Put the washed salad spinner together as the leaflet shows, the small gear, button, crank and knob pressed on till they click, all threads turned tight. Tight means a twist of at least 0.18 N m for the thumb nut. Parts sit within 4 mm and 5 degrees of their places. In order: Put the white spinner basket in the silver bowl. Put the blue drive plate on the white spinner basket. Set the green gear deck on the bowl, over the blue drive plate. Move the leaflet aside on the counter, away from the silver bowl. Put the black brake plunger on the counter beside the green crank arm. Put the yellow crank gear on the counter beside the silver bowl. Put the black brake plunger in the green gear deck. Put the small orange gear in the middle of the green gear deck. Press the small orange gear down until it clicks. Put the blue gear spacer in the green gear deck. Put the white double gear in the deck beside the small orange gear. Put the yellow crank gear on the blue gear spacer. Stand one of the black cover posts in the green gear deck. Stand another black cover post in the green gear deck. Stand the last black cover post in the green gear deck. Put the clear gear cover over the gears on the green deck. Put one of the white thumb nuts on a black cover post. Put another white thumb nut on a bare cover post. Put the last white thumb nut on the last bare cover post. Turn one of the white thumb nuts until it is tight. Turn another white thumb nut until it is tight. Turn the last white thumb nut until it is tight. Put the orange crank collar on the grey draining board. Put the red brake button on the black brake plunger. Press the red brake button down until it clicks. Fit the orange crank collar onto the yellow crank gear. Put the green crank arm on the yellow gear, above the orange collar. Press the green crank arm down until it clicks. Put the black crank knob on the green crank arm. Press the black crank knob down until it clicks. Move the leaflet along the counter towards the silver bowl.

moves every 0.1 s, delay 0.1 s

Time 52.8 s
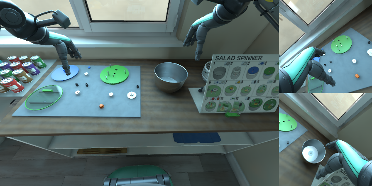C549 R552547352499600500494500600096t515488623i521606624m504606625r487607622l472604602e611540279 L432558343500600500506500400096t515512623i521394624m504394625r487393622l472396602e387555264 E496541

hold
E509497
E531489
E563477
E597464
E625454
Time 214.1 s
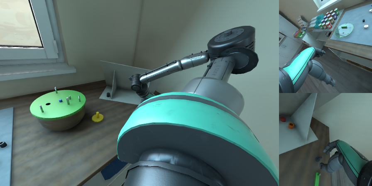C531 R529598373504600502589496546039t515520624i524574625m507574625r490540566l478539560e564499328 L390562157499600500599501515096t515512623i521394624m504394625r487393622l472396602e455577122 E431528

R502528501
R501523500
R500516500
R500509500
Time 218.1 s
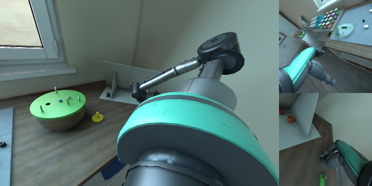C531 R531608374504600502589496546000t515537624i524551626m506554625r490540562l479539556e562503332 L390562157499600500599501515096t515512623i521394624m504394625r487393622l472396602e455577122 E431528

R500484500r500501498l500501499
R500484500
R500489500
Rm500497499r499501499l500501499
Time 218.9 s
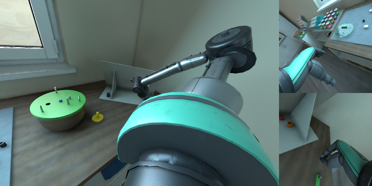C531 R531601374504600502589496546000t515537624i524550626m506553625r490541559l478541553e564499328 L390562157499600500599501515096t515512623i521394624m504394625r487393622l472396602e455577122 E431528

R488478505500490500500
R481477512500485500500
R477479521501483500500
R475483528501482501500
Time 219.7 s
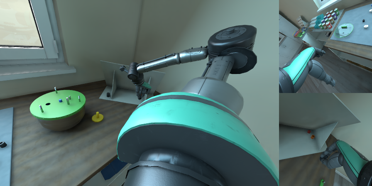C531 R514586387502600503565496576000t515537624i524550626m506553625r490542559l478541553e563499329 L390562157499600500599501515096t515512623i521394624m504394625r487393622l472396602e455577122 E431528

R450488518501483501500r500501498l500501498
R448489514501484501500
R446490507501485501500
R445490501501486501500
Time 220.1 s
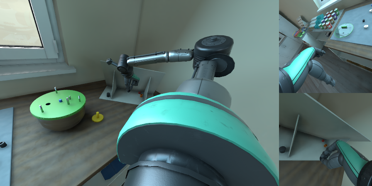C531 R494581395500600505544496589000t515537624i524551626m507553625r490543557l478542551e557506337 L390562157499600500599501515096t515512623i521394624m504394625r487393622l472396602e455577122 E431528

R445489493500487501500
R447490487500488501500
R455492484501490501500e480562519
R466493485501493501500
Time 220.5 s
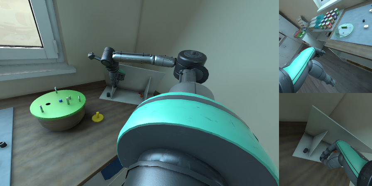C531 R471576393499600504527496596000t515537624i524551626m507553625r490543556l478542551e549521346 L390562157499600500599501515096t515512623i521394624m504394625r487393622l472396602e455577122 E431528

R470493485500495501500
R467493481500495500500
R459491474500494500500
R454488468501494500500e452520499
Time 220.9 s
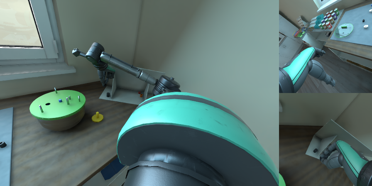C532 R458574386498600504518497598000t515537624i524551626m507553625r490543556l478542551e536550350 L390562157499600500599501515096t515512623i521394624m504394625r487393622l472396602e455577122 E431528

R454487465501494501500e459495502
R458486464500495501500e467475504
R461488464499496501500e469468503
R462488463500497501500e470464501
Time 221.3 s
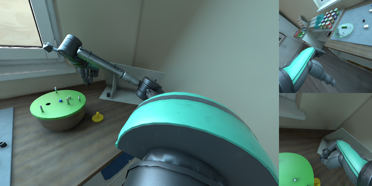C531 R439569372497600505510496599000t515537624i524551626m507553625r490543556l478542551e519551350 L390562157499600500599501515096t515512623i521394624m504394625r487393622l472396602e455577122 E431528

R463490460500497500500e466467497
R465492460e464472493
R465495460499499501500e465477490
R469501464499499501500m499495497e469485489
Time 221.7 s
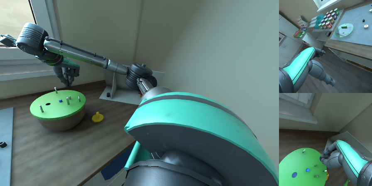C531 R424564356497600505506495600000t515537624i524551626m507553625r490543556l478542551e504538349 L390562157499600500599501515096t515512623i521394624m504394625r487393622l472396602e455577122 E431528

R474508470e473492489
R479517479e478495490
R483523487e486494493
R489522494e493495496
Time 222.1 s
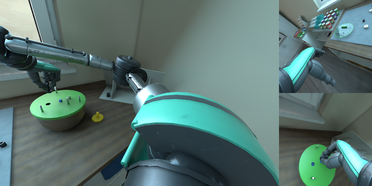C531 R412567343497600504506496600000t515537624i524551626m506553625r490543556l478542551e493533345 L390562157499600500599501515096t515512623i521394624m504394625r487393622l472396602e455577122 E431528

R495518498
R499510499t501508498i499496499m500497499
R500505500t501506498i499497499
Ri499496499r500500501l501499501
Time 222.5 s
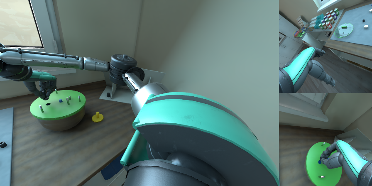C531 R409575342497600504506496600000t515537624i524551626m506553625r490543556l478542551e490533343 L390562157499600500599501515096t515512623i521394624m504394625r487393622l472396602e455577122 E431528

hold
Ri499498499r500499502l501499502
R501501499500500499500
R501503498499500498500
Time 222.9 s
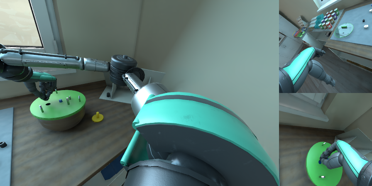C531 R409575342496600504505496600000t515536624i524550626m506553625r490543558l479541552e490533344 L390562157499600500599501515096t515512623i521394624m504394625r487393622l472396602e455577122 E431528

R501505497497500497500
R501506498496500496500
R502505498497500496500
R502505498498500496500
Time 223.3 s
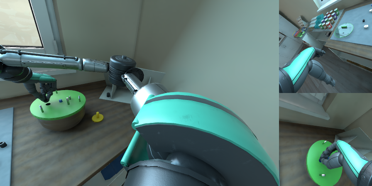C531 R410577341501600501505499600000t515537624i524551626m506553625r490542559l479541553e489533343 L390562157499600500599501515096t515512623i521394624m504394625r487393622l472396602e455577122 E431528

R501504498
R501504500499500499500
R501503500
R501503501
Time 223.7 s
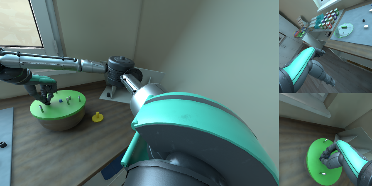C531 R410579340504600499505501600000t515537624i524551626m506553625r490542559l479541553e489534343 L390562157499600500599501515096t515512623i521394624m504394625r487393622l472396602e455577122 E431528

R500503500
R500503500t500507499i499496499
hold
R500502500
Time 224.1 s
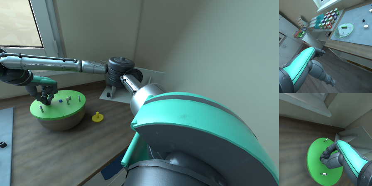C531 R410580340504600498505501600000t515537624i524551626m506553625r490542559l479541553e489535343 L390562157499600500599501515096t515512623i521394624m504394625r487393622l472396602e455577122 E431528

R500502500t500508497i498495498
Rt500509497r500501499l500501499
Ri498495498m500496498r500501498
R500499500
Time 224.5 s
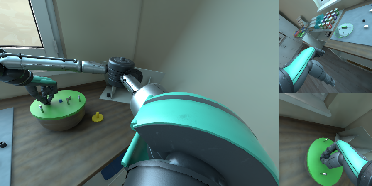C531 R410580340504600498505501600000t515537624i524551626m506553625r490542558l479541553e489535343 L390562157499600500599501515096t515512623i521394624m504394625r487393622l472396602e455577122 E431528

R500495500l500500499
R500494500t500508497m500496498r500500499
Rt500506498i499496499m500497499
Rr500500501l501500501
